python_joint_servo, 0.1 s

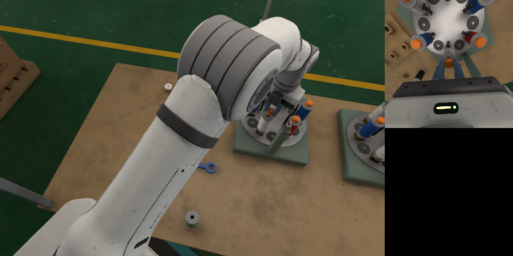R joints 5 51 77 0 53 -3, 706 -56 988, -1 0 -100, -4 -100 0, 21. Torso joints 611. Base. Camera 210 -116 1605, 40 31 -86, 60 -80 -1
arm.servo_j([0.088, 0.882, 1.341, 0.003, 0.924, -0.050])
arm.gripper.move(0.021)
torso.move(0.611)
base.move(0.000, 0.000, 0.000)

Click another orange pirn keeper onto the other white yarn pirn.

arm.servo_j([0.088, 0.887, 1.341, 0.004, 0.919, -0.049])
arm.gripper.move(0.000)
